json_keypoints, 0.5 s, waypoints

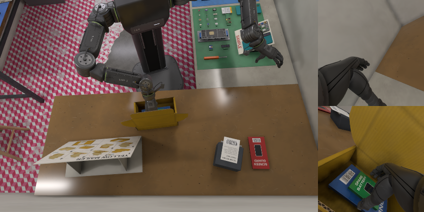R 581 -85 52, 3 7 -100, 99 -16 2, 72, tips 12 -3 104, 18 81 106, 3 82 105, -11 82 102, -23 82 89. L 523 547 135, 19 19 -96, -68 -68 -27, 81, tips 13 16 100, 17 -95 101, 4 -96 102, -11 -96 99, -24 -94 82. Base. Camera 982 -66 1089, -39 0 -92, 26 96 -11
{"right": {"points": [577.7, -92.7, 171.9, 535.7, -77.2, 51.4, 626.5, -92.1, 53.0], "thumb": [12.4, -3.0, 104.5], "index": [17.9, 81.3, 105.6], "middle": [3.3, 82.0, 105.3], "ring": [-10.7, 82.2, 102.5], "little": [-23.2, 82.0, 88.9]}, "left": {"points": [500.1, 523.7, 250.7, 489.0, 512.7, 121.5, 557.4, 581.2, 149.0], "thumb": [12.6, 16.5, 100.0], "index": [17.5, -95.1, 100.9], "middle": [3.5, -95.8, 101.8], "ring": [-10.9, -96.2, 98.5], "little": [-23.8, -93.6, 81.5]}, "base": [0.0, 0.0, 0.000]}

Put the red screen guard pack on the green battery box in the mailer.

{"right": {"points": [492.1, -138.9, 261.0, 462.8, -147.5, 136.2, 549.9, -120.1, 147.7], "thumb": [12.3, -2.7, 104.5], "index": [17.8, 81.5, 105.6], "middle": [3.3, 82.1, 105.3], "ring": [-10.7, 82.4, 102.4], "little": [-23.2, 82.1, 88.9]}, "left": {"points": [499.4, 523.6, 251.0, 488.5, 512.7, 121.8, 556.8, 581.2, 149.4], "thumb": [12.6, 16.6, 100.5], "middle": [3.6, -95.7, 102.4], "ring": [-10.8, -96.3, 98.5], "little": [-23.8, -93.7, 81.4]}}
